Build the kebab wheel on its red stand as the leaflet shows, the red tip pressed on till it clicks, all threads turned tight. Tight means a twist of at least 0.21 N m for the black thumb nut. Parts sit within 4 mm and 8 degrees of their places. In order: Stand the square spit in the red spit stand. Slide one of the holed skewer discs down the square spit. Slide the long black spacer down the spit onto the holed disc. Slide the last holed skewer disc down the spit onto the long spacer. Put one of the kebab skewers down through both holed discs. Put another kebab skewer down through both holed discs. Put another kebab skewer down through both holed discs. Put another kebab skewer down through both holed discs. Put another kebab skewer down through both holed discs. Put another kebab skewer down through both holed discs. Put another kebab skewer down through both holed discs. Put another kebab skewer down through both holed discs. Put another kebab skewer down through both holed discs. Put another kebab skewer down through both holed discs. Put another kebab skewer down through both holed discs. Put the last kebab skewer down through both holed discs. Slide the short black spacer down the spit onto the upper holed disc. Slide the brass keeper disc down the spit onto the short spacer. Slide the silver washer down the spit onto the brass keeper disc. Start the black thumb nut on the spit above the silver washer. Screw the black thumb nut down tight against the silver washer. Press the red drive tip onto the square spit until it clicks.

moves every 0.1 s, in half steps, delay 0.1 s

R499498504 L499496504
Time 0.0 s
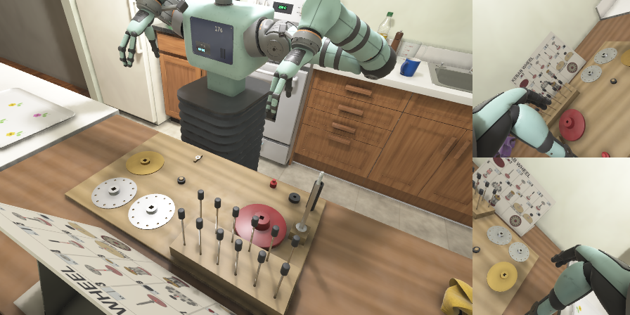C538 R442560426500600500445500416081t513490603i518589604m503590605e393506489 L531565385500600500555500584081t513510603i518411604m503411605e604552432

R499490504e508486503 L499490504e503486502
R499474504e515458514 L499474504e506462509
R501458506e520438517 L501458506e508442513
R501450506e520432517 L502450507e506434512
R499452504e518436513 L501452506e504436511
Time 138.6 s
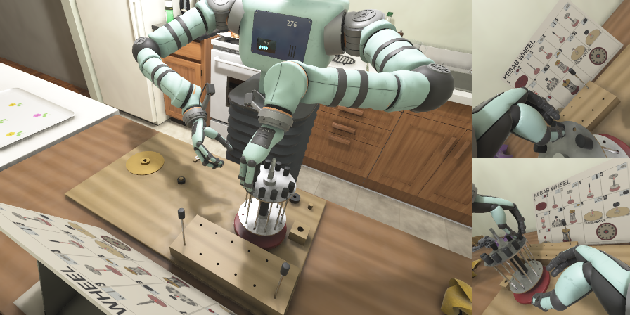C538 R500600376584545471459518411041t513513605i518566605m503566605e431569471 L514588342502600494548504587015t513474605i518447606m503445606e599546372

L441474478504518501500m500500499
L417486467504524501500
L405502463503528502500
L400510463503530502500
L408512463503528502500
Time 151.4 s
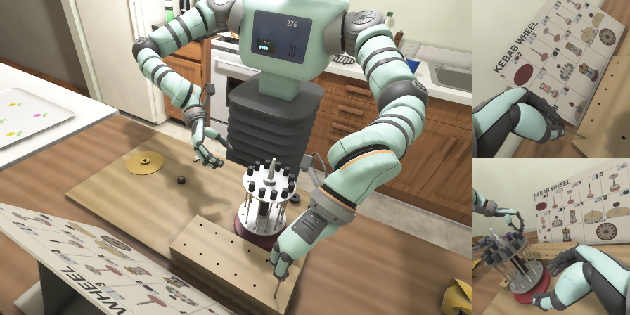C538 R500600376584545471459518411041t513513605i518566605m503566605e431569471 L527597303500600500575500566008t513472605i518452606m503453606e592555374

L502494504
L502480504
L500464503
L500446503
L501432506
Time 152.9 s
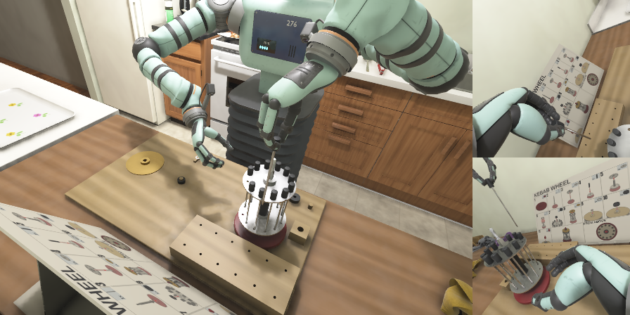C538 R500600376584545471459518411041t513513605i518566605m503566605e431569471 L518552330499600499582501557007t513471604i518450605m503452605e600536372

L473488582501510498500
L479512564502508501500
L486528539
L495532516503502500500
L501526506
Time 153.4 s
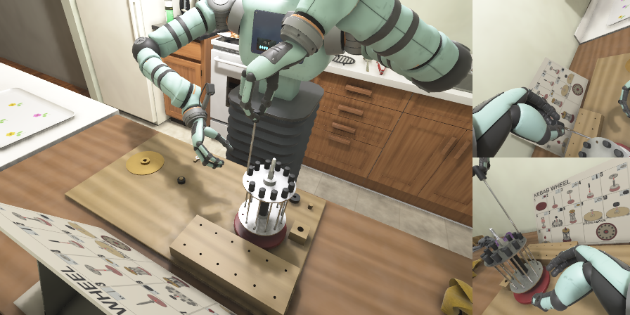C538 R500600376584545471459518411041t513513605i518566605m503566605e431569471 L513553347500600500585500552007t513471604i518450605m503452605e601535372

L500512503
L500502503
hold
hold
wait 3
L502498501
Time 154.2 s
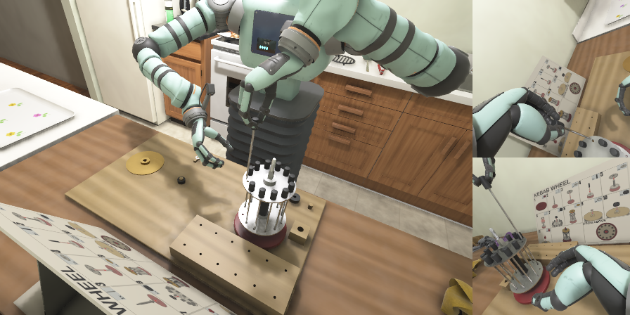C538 R500600376584545471459518411041t513513605i518566605m503566605e431569471 L513556347500600501585500552007t513471604i518450605m503452605e601537372

hold
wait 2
L500502503
L500506503501500498500
L500512503
L502514501501500498500
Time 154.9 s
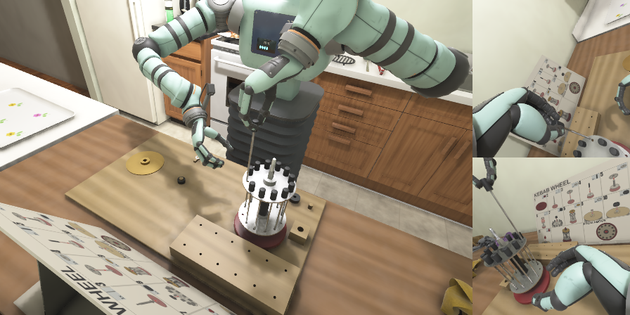C538 R500600376584545471459518411041t513513605i518566605m503566605e431569471 L513557347501600501585499552007t513471604i518450605m503452605e601538372

L502508501
L500500503
hold
hold
L502526504
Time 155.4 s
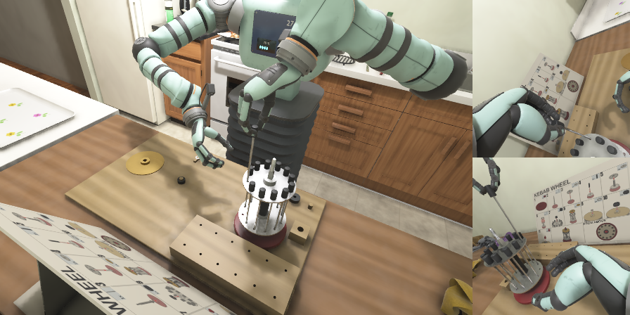C538 R500600376584545471459518411041t513513605i518566605m503566605e431569471 L513560347501600502585498552007t513471604i518450605m503452605e601539372

L502558504
L500580503
L499586502
L500576503
L500558503
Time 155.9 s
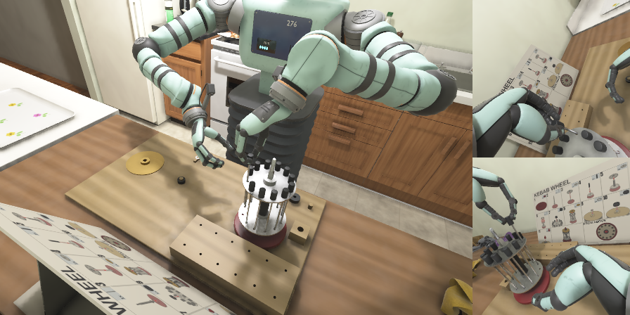C538 R500600376584545471459518411041t513513605i518566605m503566605e431569471 L513578347501600502585498552007t513471604i518450605m503452605e603549373

L500532503
hold
hold
hold
L502498501502500501500
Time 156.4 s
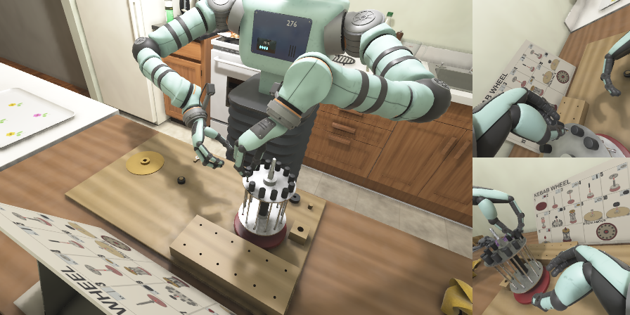C538 R500600376584545471459518411041t513513605i518566605m503566605e431569471 L513585347501600502585498552007t513471604i518450605m503452605e603553374

L502500501503500502500
L502500501503500502500
hold
hold
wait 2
L502494504498500499500
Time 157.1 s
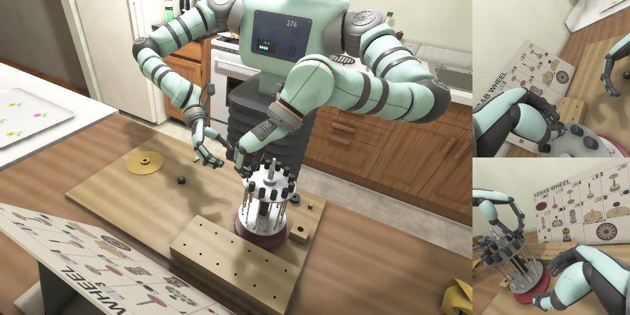C538 R500600376584545471459518411041t513513605i518566605m503566605e431569471 L513585347500600504585498552007t513471604i518450605m503452605e604554374

L502492504497500498500
L502492504497500498500
hold
hold
hold
L500514503
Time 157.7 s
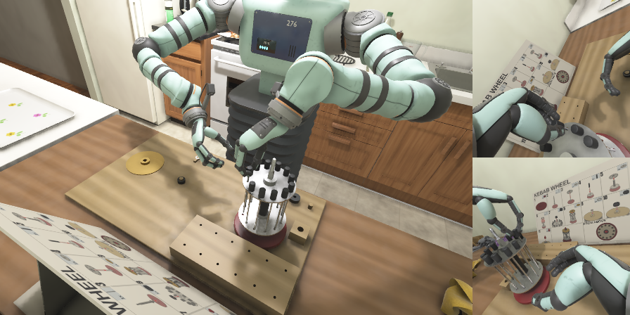C538 R500600376584545471459518411041t513513605i518566605m503566605e431569471 L513584347501600502585498552007t513471604i518450605m503452605e604553374

L500530503
L500522503
hold
hold
hold
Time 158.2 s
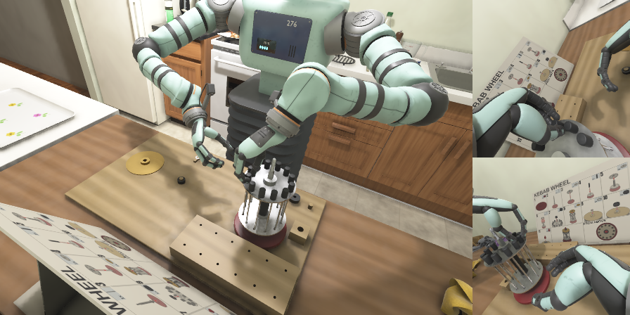C538 R500600376584545471459518411041t513513605i518566605m503566605e431569471 L513589347501600502585498552007t513471604i518450605m503452605e604556374

R492502504498496509500t500503500i500499500m500499500 L500498503t500499500i500501500m500501500
R484506505498490519500t500507499i500496499m500498499 Lt500501500i500501500m500501500
R478508506498486526500t500502500i500499500m500499500 Li500499500m500499500
R475512506499482532500t500505499i500496500m500497500 Lt500502500i500498500m500498500
R474514508499482532500t500499500i500499500m500498500 L502498501t500502500i500497500m500497500
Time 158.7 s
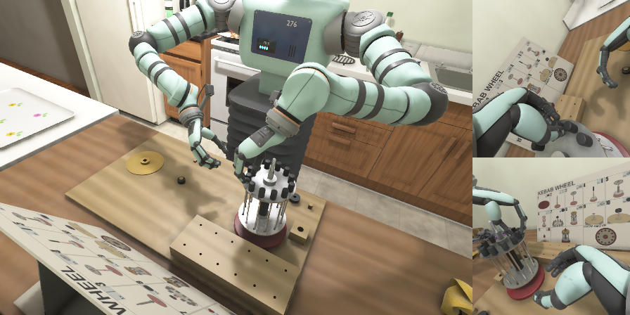C538 R497602377580555475463513408035t513517604i518563605m503564605e429563470 L513589347501600502585498552009t513472605i518450605m503452605e604556374

R471512508499482532500m500499500 L502496501t500503500i500496500m500496500
R473512510499480534500 L500484503t500508500i500491500m500490500
R474512508499480534500 L500468503502500501500t500513500i500486501m500486500
R474514508499482534500 L504438501503500502500i500489501m500488500
R473514510499482534500 L511412496504498505500i500494500
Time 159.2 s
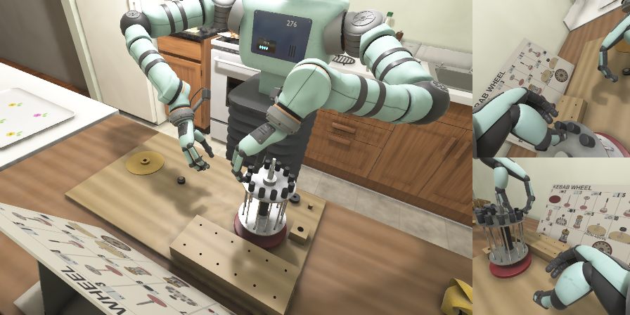C538 R488607379562577488478503402034t513516604i518562605m503563605e427549465 L513586347501600503585498552027t513480605i518440605m503441605e604554374

R474514511499480532500 L528420489510492513500
R476514509499480532500 L543446483518488519500
R477514508499480534500 L552482477523486522500
R477514508499482534500 L555516474524486525500
R476516509498482533500 L555534474524486525500
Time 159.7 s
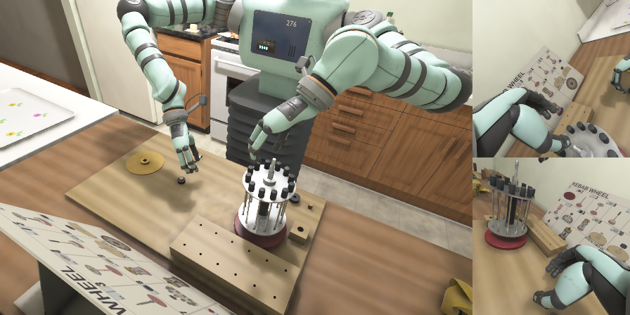C538 R480613381537593496496498400034t513516604i518562605m503563605e429539462 L521571343487598515581501559040t513487605i518434605m503434605e613548375

R476516509498480533500 L552540474524486525500
R474516511500482533500 L551540476524486525500
R474516511499482532500 L551540479522486524500
R483526510499486524500 L552540477522486524500
R490534507501492516500 L552542477524484525500
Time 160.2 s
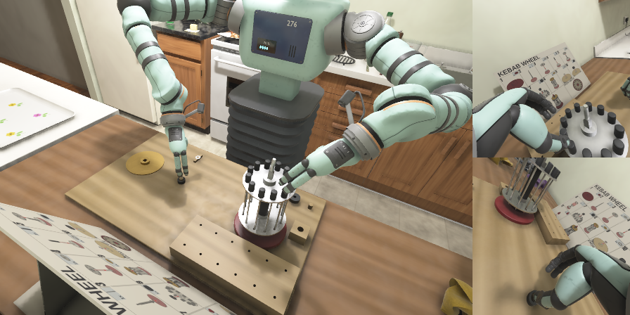C538 R471619383505600499516499401034t513516604i518562605m503563605e432535458 L536583335460585534571505571040t513487605i518434605m503434605e628561383

R495530504500496507500 L551542479524484525500
R498520503 L550542477522486524500
R499508504 L550542477522486524500
L550542480522486524500
L550542480524486525500
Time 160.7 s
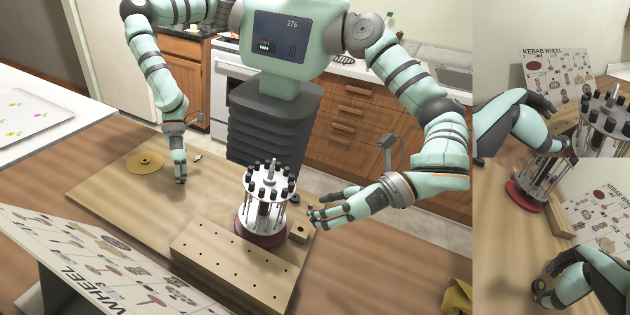C538 R470625384500600500519500402034t513516604i518562605m503563605e432538457 L548593329438566543560504580040t513487605i518434605m503434605e631570389

R500498503 L547540481522486524500
L536532485517488518500
L526522489512492514500
L512508497
L503500502
